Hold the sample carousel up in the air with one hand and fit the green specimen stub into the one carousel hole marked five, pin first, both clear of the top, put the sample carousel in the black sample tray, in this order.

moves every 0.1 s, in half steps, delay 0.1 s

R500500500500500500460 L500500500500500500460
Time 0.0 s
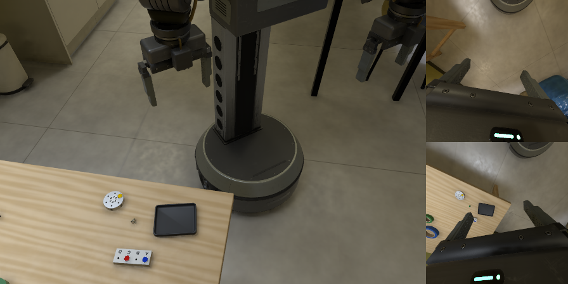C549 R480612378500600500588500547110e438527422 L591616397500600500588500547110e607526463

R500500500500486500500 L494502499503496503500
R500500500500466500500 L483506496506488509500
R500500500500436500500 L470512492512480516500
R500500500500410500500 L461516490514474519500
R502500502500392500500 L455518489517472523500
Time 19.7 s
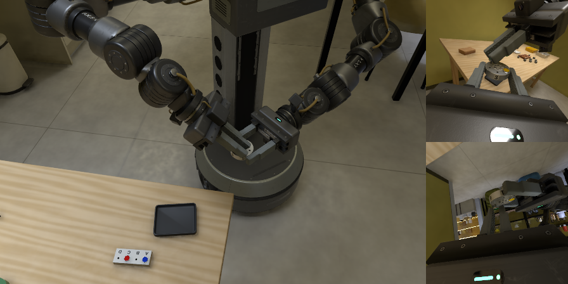C549 R514634356573565477534495594011e415580412 L510639359420504440440500580049e609629447

hold
hold
R500500502500500500510
R500500502500500500509
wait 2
R500500500
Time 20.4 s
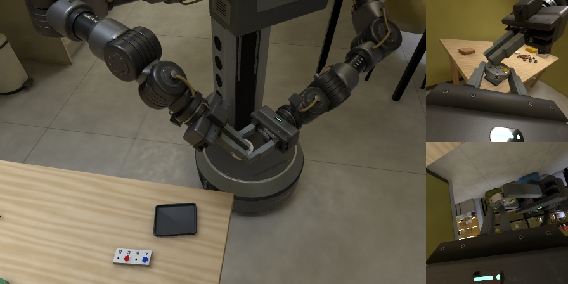C549 R514635356573565477534495594014e415580412 L510639359420504440440500580049e609629447

hold
R500494500500500500504
R497470503
R493442504500502502540
R491436508504510509540 L500498500498494500500
R492448512508518519529 L500498500498486500500
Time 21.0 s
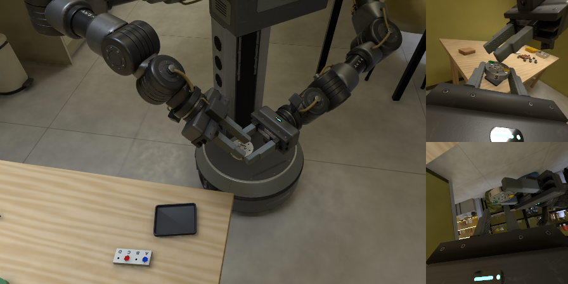C549 R513630356573565477534495594037e415579413 L510639359420504440440500580049e609629447

R497476515510524527500 L502500500500480500500
R499498515511528530500 L504500499500478500500
R499514516513530532500 L504500499500480500500
R499522515513528530500 L502500500500484500500
R503538512511524524500 L502498500500490500500
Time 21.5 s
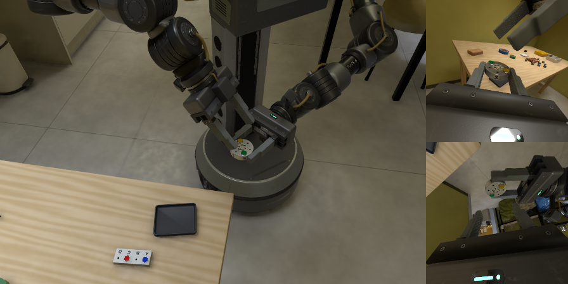C549 R512625359553580471553496585066e421567409 L510639359430504429429500570049e608633448

R508556507509518521500
R508562500505512513500
R507552494
R503530497
hold
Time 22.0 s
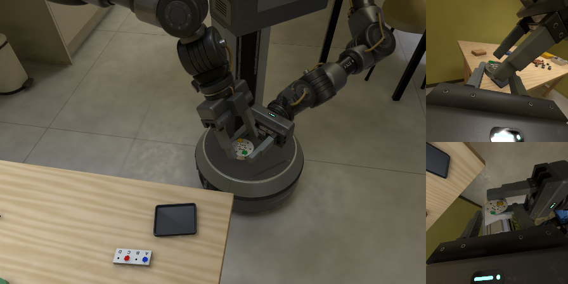C549 R513637360536588470564500577066e432560402 L511639359433504426426500567049e608634449

hold
R502498500500500500460
R502498500500500500460
R502498500500500500460
R500498500500500500460
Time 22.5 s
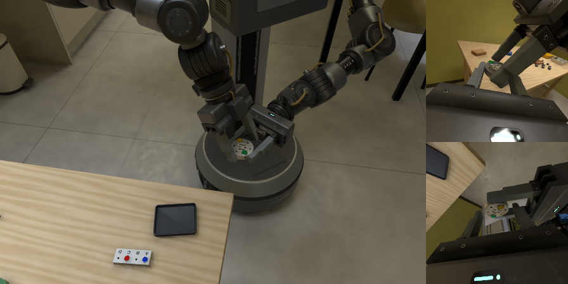C549 R514638360536588470564500577059e432560401 L510639359433504426426500567049e608634449

R500500502500500500460
R500500502500500500490
R500500502500500500490 L500500502500500500517
R500500500500500500490
hold
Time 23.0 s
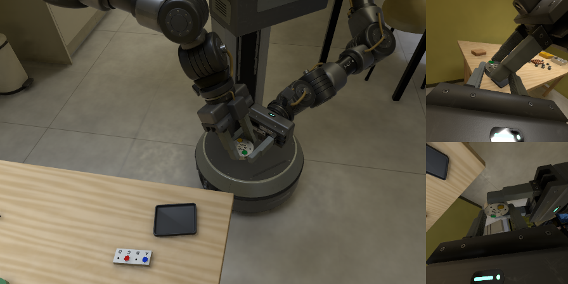C549 R513638360536588469564500577049e432560401 L510639359433504426426500567050e608634449

hold
L502500502
L516498517
R498500498 L532496536
R484512491500508500500e486516503 L551494555
